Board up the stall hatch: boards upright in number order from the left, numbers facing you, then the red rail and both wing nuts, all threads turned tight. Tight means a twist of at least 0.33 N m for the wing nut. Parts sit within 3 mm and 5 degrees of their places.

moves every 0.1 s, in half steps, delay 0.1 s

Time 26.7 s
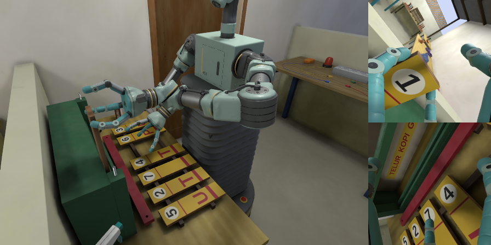C533 R447651451431557456548582531142t500418647i571541647m429541647e459642536 L437571374416494446505400504086t500559647i537481649m453475647e546563371

L477498487
L484500492
hold
hold
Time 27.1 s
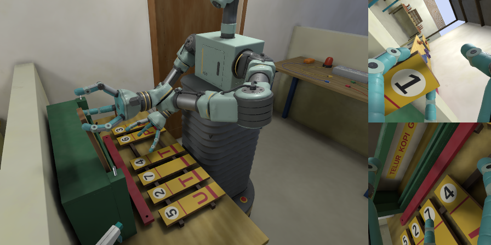C533 R447651451431557456548582531142t500418647i571541647m429541647e459642536 L434571372416493446506400504086t500559647i537481649m453475647e544563371

hold
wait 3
R499498504 L498496506
R498500506 L499494509
hold
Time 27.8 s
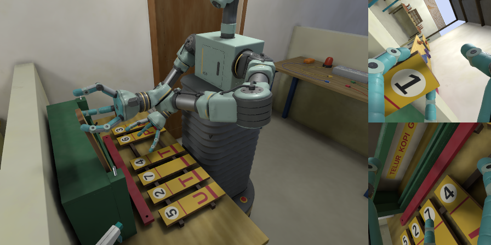C533 R447651451431557456548582531142t500418647i571541647m429541647e459642536 L433571372416493446506400504086t500559647i537481649m453475647e544563371

hold
hold
L501496503
hold
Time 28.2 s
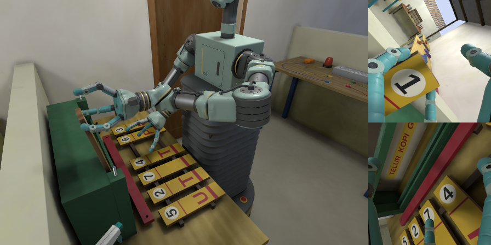C533 R447651451431557456548582531142t500418647i571541647m429541647e459642536 L433571373416493446506400504086t500559647i537481649m453475647e544563371

L503500502498500506500
L511508502496498517500
L518518502494496524500
L520528506495498523500
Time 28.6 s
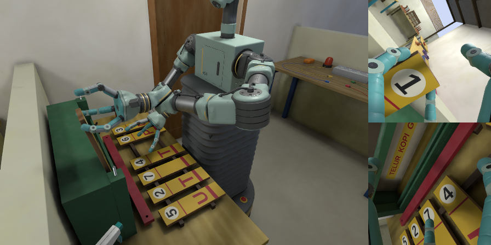C533 R447651452431557456548582531142t500418647i571541647m429541647e459642536 L434573372417487445512401505086t500559647i537481649m453475647e544567371

L526532512
R502496501 L537536524497500508500
L542546530497498501500
L538566530498498492500
